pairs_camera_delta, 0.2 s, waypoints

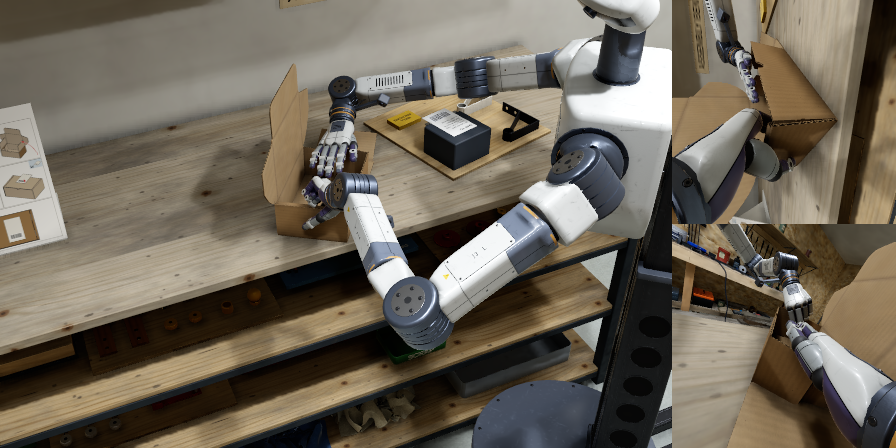R 28 -109 1954, 13 98 12, -31 15 -94, 28, tips 51 105 74, 27 143 97, 4 153 102, -18 145 97, -41 126 79. L -57 -9 1784, -62 56 55, -15 61 -78, 19, tips 14 -30 125, 24 -65 125, 6 -63 126, -10 -41 57, -22 -40 56. Base. Camera 1121, -3 -79 -61

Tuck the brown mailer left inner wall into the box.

R: position x=-1 y=+5 z=+4 rotation rx=-0.3 ry=+0.4 rz=-0.5 grip=-1 thumb thumb_x=+0 thumb_y=+0 thumb_z=+0 index index_x=+0 index_y=+0 index_z=+0 middle middle_x=+0 middle_y=+0 middle_z=+0 ring ring_x=+0 ring_y=-1 ring_z=+1 little little_x=+1 little_y=-1 little_z=+3 | L: position x=-1 y=+13 z=+10 rotation rx=-0.6 ry=+0.4 rz=-0.5 grip=-3 thumb thumb_x=+0 thumb_y=-1 thumb_z=+0 index index_x=-1 index_y=+2 index_z=+0 middle middle_x=+0 middle_y=+1 middle_z=+0 ring ring_x=+0 ring_y=+0 ring_z=+16 little little_x=+0 little_y=+0 little_z=+2 | base forward=+0 left=+0 turn_left=+0.0
